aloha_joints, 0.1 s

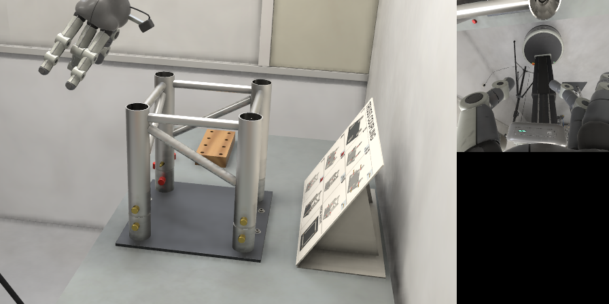R joints -17 30 -27 108 -5 82 58, 473 -5 404, -37 13 -92, -21 -98 -5, 70, tips 0 -49 176, 30 125 157, 0 44 178, -30 124 157. Torso joints 980. Base. Camera 872 -1245 775, -7 91 -41, 99 9 4
[-0.304, 0.522, -0.474, 1.886, -0.092, 1.435, 1.019, 0.46, 0.000, -0.049, 0.176, 0.030, 0.125, 0.157, 0.000, 0.044, 0.178, -0.030, 0.124, 0.157, 0.980, 0.000, 0.000, 0.000]

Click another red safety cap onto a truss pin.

[-0.299, 0.566, -0.456, 1.923, 0.070, 1.380, 1.101, 0.31, 0.000, -0.037, 0.176, 0.030, 0.125, 0.157, 0.000, 0.032, 0.178, -0.030, 0.124, 0.157, 0.980, 0.000, 0.000, 0.000]
